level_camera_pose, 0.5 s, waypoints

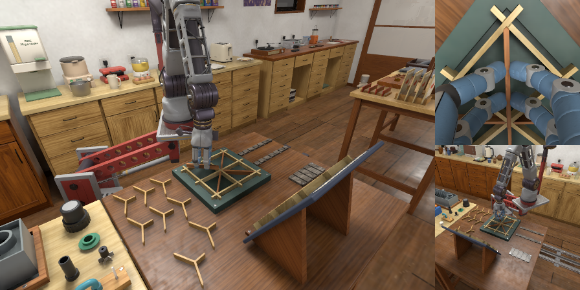R -65 479 688, -6 100 -1, 10 2 99, 0, tips 19 -7 146, 18 8 147, -18 8 146, -18 -7 146. Base. Camera 1335, -1 50 86, 100 2 0
R484620422494600499510502599000t500500500i500500500m500500500r500500500 B500500500

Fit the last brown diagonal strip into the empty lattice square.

R484622422497600499511502599000t500513494i500479489m500482491r500519490
